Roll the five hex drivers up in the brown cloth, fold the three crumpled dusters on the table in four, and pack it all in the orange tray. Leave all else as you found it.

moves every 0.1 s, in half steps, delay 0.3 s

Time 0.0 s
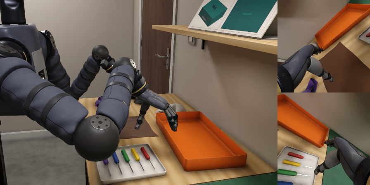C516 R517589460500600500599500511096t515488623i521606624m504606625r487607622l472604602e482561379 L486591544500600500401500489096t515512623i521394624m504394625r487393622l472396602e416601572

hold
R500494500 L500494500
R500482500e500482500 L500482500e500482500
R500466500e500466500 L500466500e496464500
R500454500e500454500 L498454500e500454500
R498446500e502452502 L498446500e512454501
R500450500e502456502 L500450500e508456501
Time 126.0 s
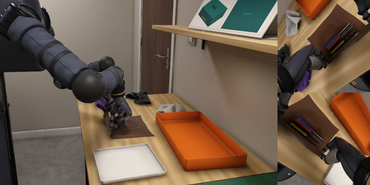C516 R478613515456588482582547533000t516541623i517555624m507545563r490543556l478541550e468549435 L465614566453588495412453490000t515459625i521447626m505449626r487453621l473451609e401588602

R518502503498500502500 L518502505500500502500e521490515
R520502503498500502500 L518502505500500502500e521490513
R518502503500500502500 L518502507500500504500e518492507
R518502503500500502500 L518502507e516494501
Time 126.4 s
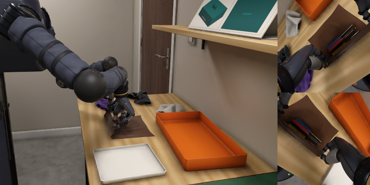C516 R481614516455587482581549533000t516541623i517555624m507545563r490543556l478541550e470549437 L468614566452587495413451491000t515459625i521447626m505449626r487453621l473451609e405586604

R518504503498500502500 L516504505500500502500e514496499
R518506503498500502500 L516506505500500502500
R516506503500500504500 L518506505500500502500
R516506503 L518506505500500502500
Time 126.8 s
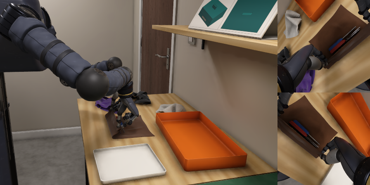C516 R485614517454587481580550533000t516541623i517555624m507545563r490543556l478541550e471549439 L472614568450586495414450491000t515459625i521447626m505449626r487453621l473451609e408585604

R516506503500500502500 L516506503500500502500
R516506503498500502500 L514504503500500502500
R510504503 L510504503e510494505
R506502500 L506502502e509492511
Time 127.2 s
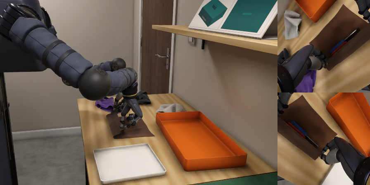C516 R489616518452585481579552532000t516541623i517555624m507545563r490543556l478541550e472549442 L476616569448585494415448491000t515459625i521447626m505449626r487453621l473451609e411584604

Le505494508
L500500500
hold
R500500500 L500500502
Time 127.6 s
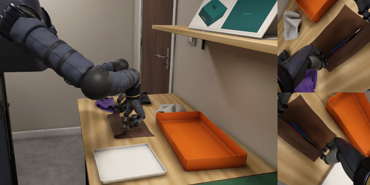C516 R491616518451585480579553532000t516541623i517555624m507545563r490543556l478541550e472549443 L478616569448585494415447491000t515459625i521447626m505449626r487453621l473451609e413582605

Lt503478491m500508496
Rt500508496i501492496m500500502r500499502l500499501 Lt502487494i500506497m499501497r500494501l498494501
Rt499493500i499506500m500499504r500499504l501499505 Lt501505499i500492500m499488500r499483502l498483502
Rt499482501i498516501m500499509r500498508l501497506 Lt500518499i500487499m500483499r499478502l500477501
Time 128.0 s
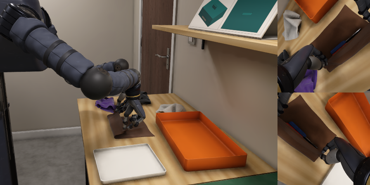C516 R491616518451585480579553532000t516541623i517555624m507545563r490543556l478541550e472549443 L478616569448585494415447491000t515459625i521447626m505449626r487453621l473451609e413582605

Rt499480502i498518502m500499506r500499505l500499507 Lt500521500i499481499m501485499r501486500
R500500500t500486501i499512501 Lt500515501i500486500m500489500r501492498l501492499
Rt500495500m500500502r500500502 L500500500t500506500i500493500m500494500r501495499l501496499
Lt500501500
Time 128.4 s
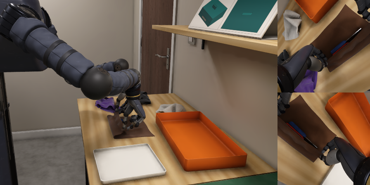C516 R491616518451585480579553532009t515530624i516565625m507543569r490541561l479539556e472549443 L478616569448585494415447491016t515468624i521438625m504436626r486435623l471432610e413582605

R500500500m500500503r500500502l501500501 Lm500499500
Rr500500502 Lr500499500l500499500
hold
R502500500 L502502500
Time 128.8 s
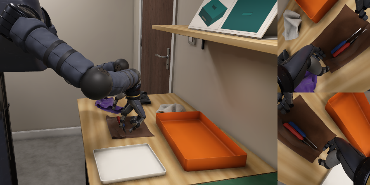C516 R491616518451585480579553532021t515521624i515572625m507543572r490541564l478539559e472549443 L478616569448585494415447491035t515478624i521428625m504428625r488428622l473426609e413582605

hold
R504502500 L504502502
hold
R502502500 L502500502
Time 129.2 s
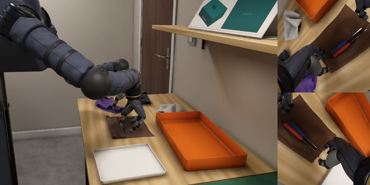C516 R491617518451585480579553532021t515521624i515572625m507543574r490541566l479539560e472549443 L478617569448585494415447491036t515478624i521428625m504428625r488428622l473426609e413582605

R502502500 L502500502
L502502502
R502500500
hold
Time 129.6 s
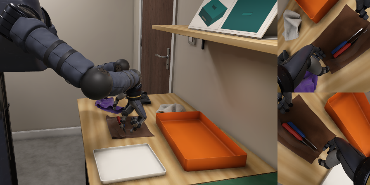C516 R492617518451585480579553532021t515521624i515572625m507543574r490541566l479539560e472549443 L479617570448585494415447491036t515478624i521428625m504428625r488428622l473426609e414582605

L500500500
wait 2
R500496498502500498500t500491500i500509500 L500496502500500498500t500509500i500491500m500491500r500491500l500492500
R500492496502500494500t500488500i500512500 L500492504500500494500t500517500i500483500m500483500r500483500l500486500
R503486490505500488500 L497486508501498488500t500523500i500477500m500479500r500480501l500481497
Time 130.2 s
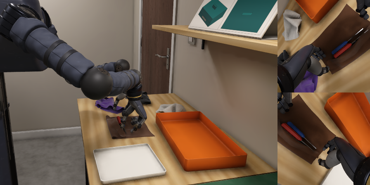C516 R492617518451585480579553532021t515521624i515572625m507543574r490541566l479539560e472549443 L479617570448585494415447491036t515478624i521428625m504428625r488428622l473426609e414582605

R503482486507500482500 L497480510501500482500m500484500r500483499
R503478486507500480500 L495478510502500478500
R501476488508500478500e488486465 L495476510502500476500r500496499l500497499
R499476490508500478500e488486465 L493478508502500478500l500499500
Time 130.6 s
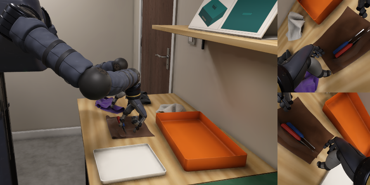C516 R493615516458589483583545534038t515510624i515584625m507543574r490541566l479539560e471548439 L479615571455589495411455490079t515500625i521405625m504407626r488407623l473407607e411583608

R495478492510500479500 L494478504504500478500m500499500l500499500
R490480493510500479500 L492478495504500476500l500499499
R488478495508500478500 L490478493502500476500
R488478497508500478500 L489478491502500478500
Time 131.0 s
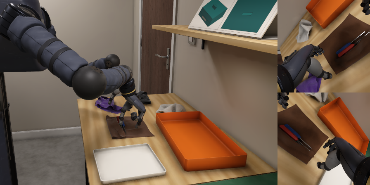C516 R493610514473596489589529536039t515510624i515584625m507543574r490541566l479539560e468546431 L478610573471596497405471489085t515503624i521403625m504404626r488403621l472404606e404584611

R488480497510500479500 L489480491502500478500
R488482497510500479500 L488482493502500478500
R488484495507500480500 L488484493501500480500
R492486497505500486500 L492486493501500484500
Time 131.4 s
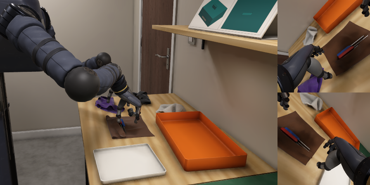C516 R492605514489599496592512538039t515510624i515584625m507543574r490541566l479539560e464546426 L477605571488599499401488489085t515503624i521403625m504403626r488403621l473406607e398585613

R494492500503500492500 L496492498501500490500
hold
R500500500 L500500500
hold
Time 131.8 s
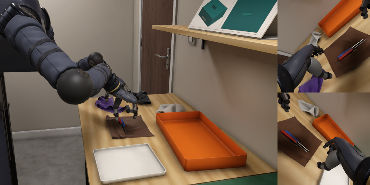C516 R490602513500600500593500538039t515510624i515584625m507543574r490541566l479539560e461546423 L476603570500600499401500489085t515503624i521403625m504403626r488403621l473406607e393585614

hold
hold
Lt500501500i499499500m500506499r500501500
Lt500504500i497496500m500528492r500518498l500502501
Lt500507499i495493499m501548470r501546482l503532500
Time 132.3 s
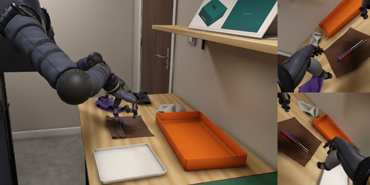C516 R490603513500600500593500538039t515510624i515584625m507543574r490541566l479539560e461546423 L476602570500600500401500489085t515503624i521403625m504403626r488403621l473406607e393585614

Lt500507499i495493499m502543455r502553457l506554480
Lt500505499r502536452l505548456
Ll503522456
Lm501502493r501501488l500501474
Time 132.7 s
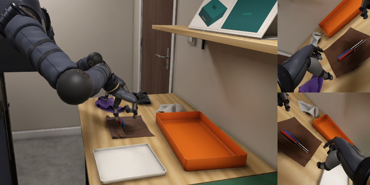C516 R490603513500600500593500538039t515510624i515584625m507543574r490541566l479539560e461546423 L476603570500600500401500489072t515510624i517396624m505450597r488448602l477440607e393585614

Lm500500495r501500497l500498490
Rt500506500i500496500 Lt500497501i500504501m500500496r500499496
Rt500514500i500488500 Lt500489501i500512501
R500502500500498500500i500488500 L500502500500498502500t500489501i500512500
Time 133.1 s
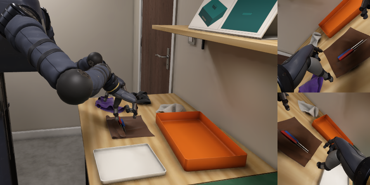C516 R490603513500600500593500538039t515510624i515584625m507543574r490541566l479539560e461546423 L476603570500600500401500489071t515512623i515396624m506457576r490460570l478461562e393585614

R500504502t500501500i500499500 L502504498500498504500t500488500i500508499r500500499
R498506502500498500500t501506499i501493499m500500499r500500499l500500499 L502504496500498506500t500489500i500509499
R498506502500496502500t500501500i500497500m499500500r499500500l500499500 L502506494499496508500t500488500i500513500
R498508502498494502500 L502508494497494510500t500487500i500513500
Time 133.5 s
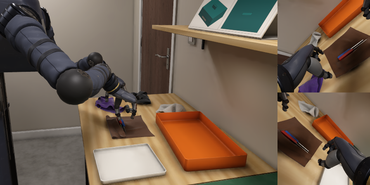C516 R490603513500600500592500539022t515521624i515574626m507543574r490541566l479539560e461546423 L476603570499600499401498488052t515500624i515410625m506456574r490460567l478461560e393585614

R498508502498494502500t500502500i500497500l501500500 L504510494497494512500t500489500i500512500
R498510504500494502500t501511498i501488497m500500498r500500498l500501498 L504510494497494514500t500490500i500512500
R498512504500494502500t500502500i500497499m500501500r501500500l500501500 L505510492497494514500t500491500i500505500
R496512504500494504500t499498501i499503501r500500501 L503512492497494514500t500491500i500505500
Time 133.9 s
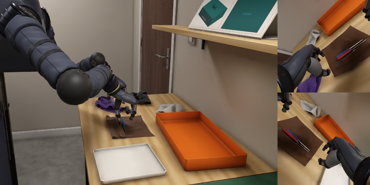C516 R490605514499600499591502542019t515523624i516570625m506543574r490540566l479539560e461547423 L476605569491600498402491485030t515485624i515424625m506456574r490460567l478461560e396586611

R496510504498492504500m500500502l500500501 L503512492497494514500t500499499i500504499r500500499
R498510504498492502500 L505512492497492514500t501494498i501511498m500500498r500500498l501499498
R498512504500494502500 L505512492497492514500t500499500i500501500m501500500r500500499l501500500
R498512504500494502500t500499500 L505510492497494514500t501492499i501505499m500500499r500500499l500500499
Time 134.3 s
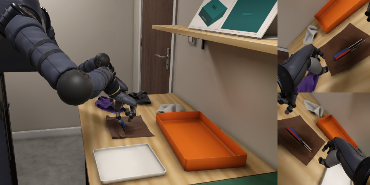C516 R489607515496600498588504546017t515525624i515569626m506544574r490540566l479540560e462547424 L477607567481598495404481481016t515476624i515432625m506456574r490460566l478461560e400586607

R498510504498494502500 L502510494497494514500t500501501i499496501m500500501r500500501l500500501
R498510506498492502500 L502512494497494514500t500498500i500503500
R498510506500492504500e506494504 L502512494497494514500t501492498i501509498m500500498r500499498l500500498e521494493
R498512504500494504500e506494502 L505512492497494514500t499500500i499498500m500500501r500500501l501500500e524490502
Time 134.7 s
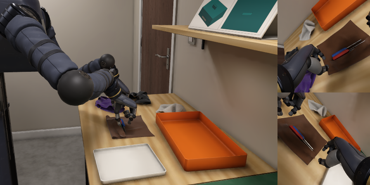C516 R488609515495600497586506551018t515524625i515570626m506543574r490540566l478539560e462547424 L477609565472595491408470476009t516471623i516437624m506457573r490460565l479461559e404586603

R498514502498494502500 L504514494499494512500m500500501r500500501l500500501e522490504
R496516502498494502500 L502514496499494512500t499505502l500500501e516494501
R498516502 L500514496e508498501
R498518502 L500516498
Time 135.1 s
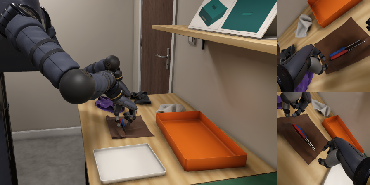C516 R488612516493600495583508555018t515523624i515570626m506543574r490540566l478539560e463547425 L478612564463592488412461473009t515470623i515437625m506457574r490460566l479461559e409585602

R498520500 L500518500
R498522500 L500518500
R500522500 L500520500
R500522500 L500520500
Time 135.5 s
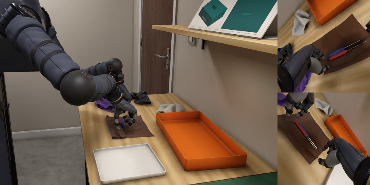C516 R487616516493600495582509556018t515523624i515570626m506543574r490540566l478539560e462548426 L478616563460591487414458472012t515473625i515434625m506456574r490460566l478461559e409585602

R500520500 L500518500
R500518500 L500514500
R500514502 L500512500
R500510500 L500510500
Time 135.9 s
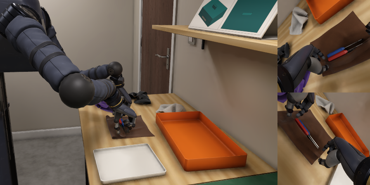C516 R487621516493600495582509556018t515523624i515570626m506543574r490540566l478539560e462551427 L478620563460591487414458472012t515473625i515434625m506456574r490460566l478461559e408585602

R500508500 L498506500
hold
L500500500
hold
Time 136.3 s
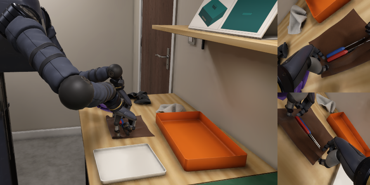C516 R488623516493600495582509556018t515523624i515570626m506543574r490540566l478539560e461552427 L478622563460591487414458471012t515473625i515434625m506456574r490460566l478461559e408586602

hold
L500500500
hold
R498500502 L498502500
R498502504 L496504498
R498502504 L494504498
R498502504 L494502496
L492500495
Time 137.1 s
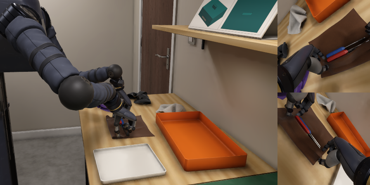C516 R487623517493600495582509556018t515523624i515570626m506543574r490540566l478539560e461552428 L477622563460591487414458471012t515473625i515434625m506456574r490460566l478461559e407586602

R498500502 L490500495
L490500497
R498500502 L492500499
hold
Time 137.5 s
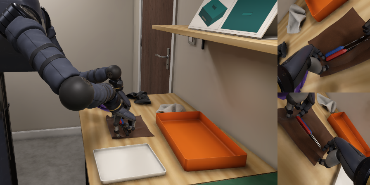C516 R487624517493600495582509556018t515523624i515570626m506543574r490540566l478539560e461553428 L476623562460591487414458472012t515473625i515434625m506456574r490460566l478461559e406586602

hold
hold
Rt500506500i500494500 Lt500493500i500503501
L500500500500500498500
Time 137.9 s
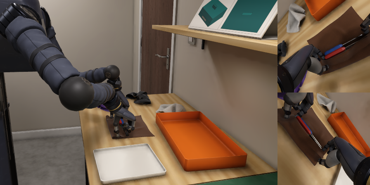C516 R487624518493600495582509556018t515523624i515570626m506543574r490540566l478539560e461553428 L475623562460591487414458471012t515473625i515434625m506456574r490460566l478461559e405586602

Ri500493500 L500500500500500496500t500493499i500504500
Rt500505500i500493500 L500502500500500496500t500494500i501507500
Rt500504500i501493500 L500502500500500496500t500495500
Rt500504500i501492500 L498500500502500496500t500496500i501506500
Rt500505500i501492500 L498500500502500496500t500494500i501507500
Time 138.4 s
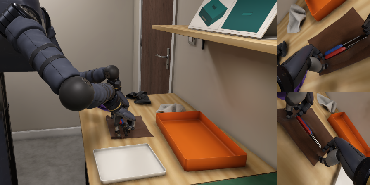C516 R487624518493600495582509556008t515530625i515563626m506543574r490540566l478539560e461553428 L475623562462592487413460471002t515465624i515439626m506457574r490460566l478461559e404587602

Rt500505500i501493499 L500502500502500496500
Rt500505500i501492498 L500502500500500494500t500494500i501507499
Rt500505500 L500502500500500494500t500493499i501508498
Rt500506500 Lt501494498i501506498
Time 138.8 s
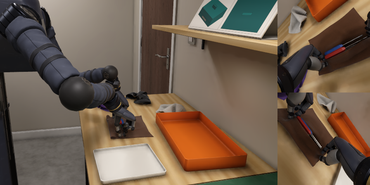C516 R487624518493600495582509556000t515535625i516554626m506543574r490540566l478539560e461553428 L475623562465593489412463471000t515460625i516445627m506457574r490460566l478461559e403587603

Rt500508499i501495499 L500500500502500498500t501491497i501511497m500500498r500500498l500500499
Rt500508499i501497499 Lt501488495i502513495m500500497r500500497l501500497
Rt500510497i501493498m500500499r500500499l501500499 Lm500500497
Rt501515495i502489496m500500497r500500497l501500497 Lm500500497r500500497l501499497
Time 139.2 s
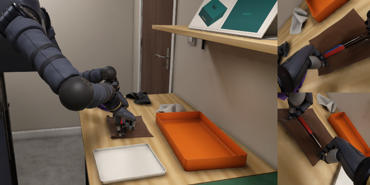C516 R487624518493600495582509556000t515537626i516553626m506543574r490540566l478539560e461553428 L475623562467594489411466471000t515461626i516447626m506457574r490460566l478461559e402587603

Li502513496m500500497r500500497
Rm500500497r500500497 Lm500500497r500500497l500500498
Rm500500497r500500497l501500498 Lm500500497r500500497l500500498
Rm500500497l501500498 Lm500500497l500500498
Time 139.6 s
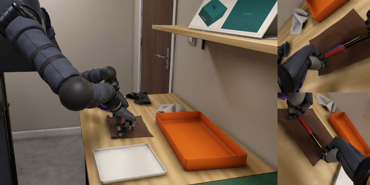C516 R487624518493600495582509556000t515538626i517553626m506543572r490540564l479540557e461553428 L475623562467594489411466471000t515460625i516446626m506456570r490460562l479460556e402587603

Rm500500497r500500497l500500498 Lm500500497r500499497l500499498
Rm500500497l500500498 Lm500500497l500499498
R498500500m500500497r500501497l500500498 L498498500m500500497r500499498l500499498
R496498500m500500497l500501498 Lm500499498
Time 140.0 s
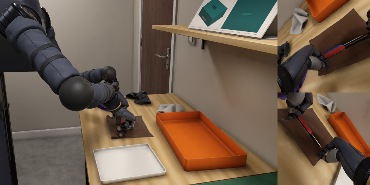C516 R487624518493600495582509556000t515538626i518553626m506543568r490540561l479540555e461553428 L475623562467594489411466471000t514461625i516447626m506456566r490460559l479460553e402587603

R494494498498500502500m501500497r500501498l500501498 L496496500500502500500r499499499l500499499
R494492498498500504500m500501498r500501498 L494492500500504502500m500499499
R494488498496500506500l500501499 L490488499498506502500r500499499
R490486497495500508500m500501499r500501499l500501499 L490488499498506502500r500499499
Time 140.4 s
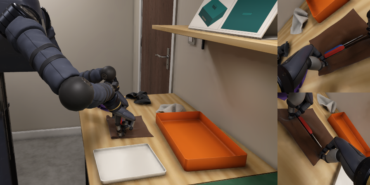C516 R486623517492600494582510556000t515538626i518553626m506543565r490541558l478540552e461552428 L475623562467594490411466471000t514461625i516447626m506456563r490459557l478459551e402587603

R488484497495500508500m500501499r500502499 L490488499500508502500
R490484497495500508500 L490486499500508502500
R492484497495500508500 L490484499500508504500r500499500
R492484497495500508500 L492484499500506504500
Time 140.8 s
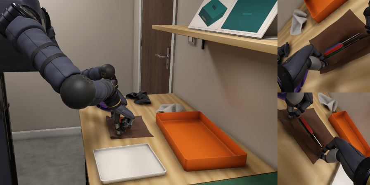C516 R484621517487599491582515556000t515538626i518553626m506545563r490542556l478542551e462551428 L473620562466593491410464476000t514461625i516447626m506455563r490458556l478458551e402587604

R492484497493500508500 L494484500500506502500
R494482498493500510500 L494484500500506502500
R496482500493500512500e518482507 L494482500500506504500
R498482500493500512500 L496482500498506504500
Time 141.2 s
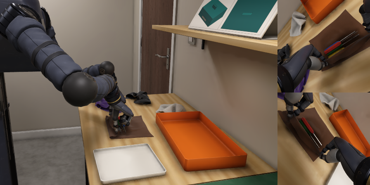C516 R482617516482598488581522555000t515538626i518553626m506545563r490543556l478542551e464549429 L471617562463593492409462480000t514461625i516447626m506455563r490457556l478458551e403586605

R500482498493500510500 L498482500498506504500
R502482498493500510500 L498482500500506504500
R502482500 L500480500
R504482500498498504500 L504480500500502500500
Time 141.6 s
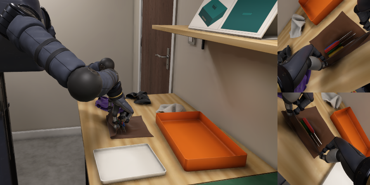C516 R481613515475595483579530554000t515538626i518553626m506545563r490543556l478542551e467546430 L470613562461592493410460485000t514461625i516447626m506455563r490457556l478458551e404585606

R506482500 L506482502
R508482501 L508484503
R508484503 L508486503
R506488500 L506488502
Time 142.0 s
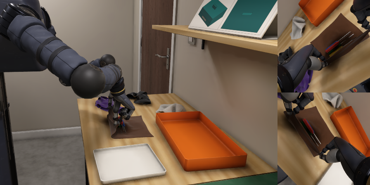C516 R482609515471594481577535553000t515538626i518553626m506545563r490543556l478542551e469544431 L470609562460591494410459487000t514461625i516447626m506455563r490457556l478458551e407585606

R504492500 L502492500
L502494500
R500498500
hold
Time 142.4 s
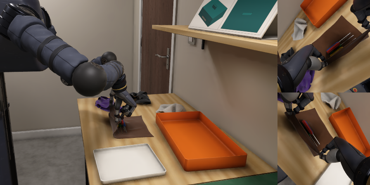C516 R483606516471594481577534553000t515538626i518553626m506545563r490543556l478542551e470543432 L471607562460591494410459487000t514461625i516447626m506455563r490457556l478458551e409584605

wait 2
R500498500 L500498500
R500496500 L500496500
R502492500 L502492502
R502490500 L502488502
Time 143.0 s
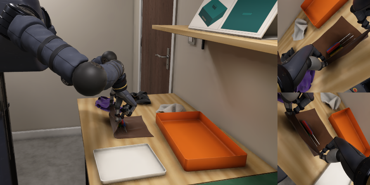C516 R483606516471594481577534553000t515538626i518553626m506545563r490543556l478542551e470543432 L472606562460591494410459487000t514461625i516447626m506455563r490457556l478458551e409584605

R502488500 L502486500
R502486500 L502488500
R502486500 L502488502
R504488500 L502488502
